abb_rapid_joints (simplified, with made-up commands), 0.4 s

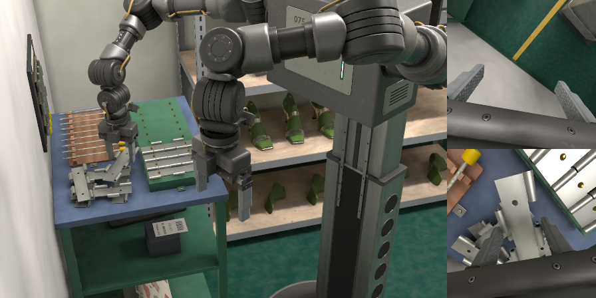R joints 67 69 -101 93 -59 -10 78, 402 -530 73, 0 -1 -100, -56 83 0, 60. L joints 121 14 -123 79 -72 34 151, 601 186 415, 0 0 -100, 0 100 0, 110. Torso joints 884. Base. Camera 1184 882 1105, -54 -64 -54, -75 66 -2
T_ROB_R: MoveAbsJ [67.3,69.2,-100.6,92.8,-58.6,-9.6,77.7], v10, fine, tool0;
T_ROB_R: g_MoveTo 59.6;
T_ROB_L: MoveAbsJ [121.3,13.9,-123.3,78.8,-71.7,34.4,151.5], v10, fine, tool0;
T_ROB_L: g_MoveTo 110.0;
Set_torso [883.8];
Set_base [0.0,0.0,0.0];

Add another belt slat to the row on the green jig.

T_ROB_R: MoveAbsJ [59.3,85.1,-102.4,109.5,-49.4,-15.7,109.8], v400, fine, tool0;
T_ROB_R: g_MoveTo 47.6;
T_ROB_L: MoveAbsJ [121.3,14.0,-123.4,78.7,-71.7,34.6,151.3], v10, fine, tool0;
Set_torso [882.4];
